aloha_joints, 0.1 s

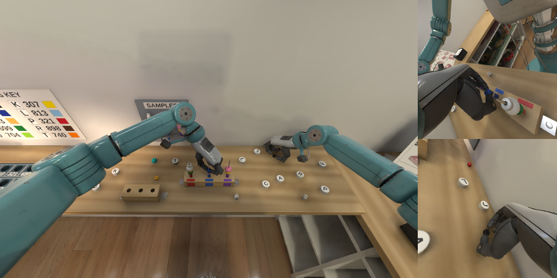R joints 54 43 -57 69 78 -48 -27, 579 -282 -3, 0 -1 -100, 77 64 0, 12, tips 17 28 106, 18 66 108, 6 43 74. L joints 69 13 -70 69 96 -80 -72, 457 -2 69, 0 0 -100, 51 86 0, 3, tips 17 -33 106, 18 -58 108, 6 -45 63. Torso joints 350. Base. Head 0 45. Camera 135 0 549, 71 0 -71, 0 -100 0
[1.206, 0.223, -1.226, 1.203, 1.678, -1.390, -1.254, 0.03, 0.017, -0.033, 0.106, 0.018, -0.058, 0.108, 0.006, -0.045, 0.063, 0.945, 0.747, -0.996, 1.208, 1.361, -0.837, -0.477, 0.12, 0.017, 0.028, 0.106, 0.018, 0.066, 0.108, 0.006, 0.043, 0.074, 0.350, 0.000, 0.000, 0.000, 0.000, 0.785]

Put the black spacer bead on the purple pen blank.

[1.205, 0.222, -1.226, 1.201, 1.677, -1.389, -1.257, 0.04, 0.017, -0.032, 0.106, 0.018, -0.058, 0.108, 0.006, -0.045, 0.062, 0.942, 0.744, -0.996, 1.202, 1.362, -0.834, -0.482, 0.05, 0.017, 0.032, 0.107, 0.018, 0.061, 0.108, 0.006, 0.044, 0.074, 0.350, 0.000, 0.000, 0.000, 0.000, 0.785]
